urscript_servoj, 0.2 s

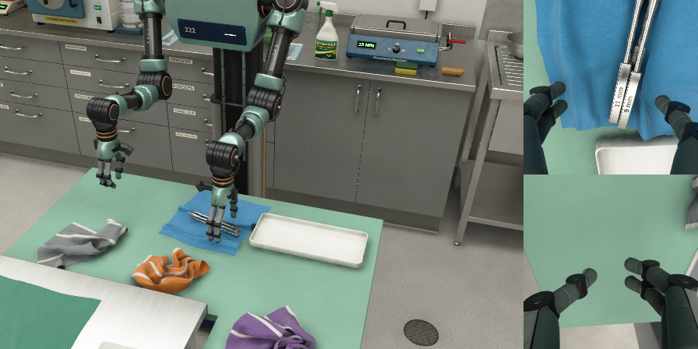R joints 15 -8 91 -8 -105 0, 496 -188 933, 1 0 -100, 100 0 1, 31, tips 0 -24 145, 12 24 147, -12 24 146. L joints 22 -6 72 -5 -94 -4, 542 192 885, 1 0 -100, -99 10 -1, 103, tips 0 61 146, 12 -59 147, -12 -59 147. Torso joints 860. Base. Camera 1707 677 1884, -80 -26 -55, -31 95 1
servoj([0.2581, -0.1437, 1.5897, -0.1429, -1.8382, -0.0037]) # right
rq_move(192) # right
set_thumb([0.000, -0.024, 0.145]) # right
set_index([0.012, 0.024, 0.147]) # right
set_middle([-0.012, 0.024, 0.146]) # right
servoj([0.3917, -0.1007, 1.2538, -0.0913, -1.6323, -0.0693]) # left
rq_move(48) # left
set_thumb([0.000, 0.061, 0.146]) # left
set_index([0.012, -0.059, 0.147]) # left
set_middle([-0.012, -0.059, 0.147]) # left
set_torso([0.860])
set_base([0.000, 0.000, 0.0000])

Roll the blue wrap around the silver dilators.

rq_move(191) # right
set_thumb([0.000, -0.025, 0.146]) # right
set_middle([-0.012, 0.024, 0.147]) # right
servoj([0.3861, -0.1036, 1.2631, -0.0941, -1.6369, -0.0781]) # left
rq_move(77) # left
set_thumb([0.000, 0.055, 0.146]) # left
set_index([0.012, -0.047, 0.147]) # left
set_middle([-0.012, -0.047, 0.147]) # left
set_base([0.000, 0.000, -0.0003])
